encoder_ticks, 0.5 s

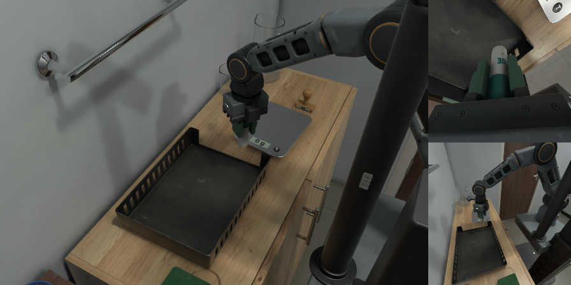R joints -76 32 95 0 53 24, 174 472 163, 0 0 -100, 79 -61 0, 25. Torso joints 512. Camera -530 173 821, 64 35 -68, 48 -88 0
1179,2407,3132,2049,2655,2324,25,512

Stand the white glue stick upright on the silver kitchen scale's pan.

1332,2486,3017,2045,2690,2174,0,512
